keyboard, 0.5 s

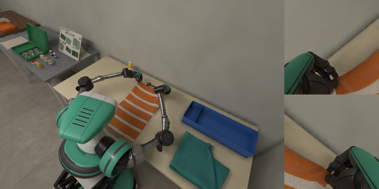R 192 860 810, 10 98 17, 53 -20 82, 0, tips 18 44 122, 21 61 127, 2 56 125, -13 49 122, -28 52 109. L -16 862 963, 13 98 15, -64 20 -74, 0, tips 19 -46 122, 23 -62 127, 4 -55 124, -12 -51 122, -27 -53 109. Base. Camera 1761, 1 74 68, 100 -1 0

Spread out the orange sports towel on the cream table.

R> d9 f41 w11 k5 j4 L> d7 f42 w12 k5 j4
